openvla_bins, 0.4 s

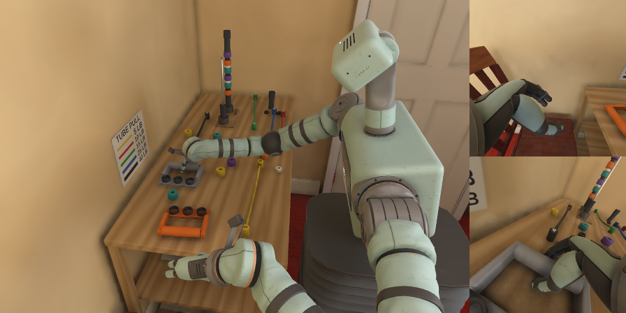R -209 43 1321, -41 72 56, 17 -54 82, 45, tips 13 11 105, 18 68 106, 4 69 105. L -100 230 689, -19 26 95, 96 -16 24, 42, tips 12 -12 104, 18 -66 105, 4 -67 105. Base. Camera 773, -1 -84 -55

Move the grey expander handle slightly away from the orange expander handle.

128 128 128 128 128 128 106 128 132 128 128 122 128 128 123 128 128 128 128 128 128 128 132 128 128 128 128 128 128 128 128 128 128 128 128
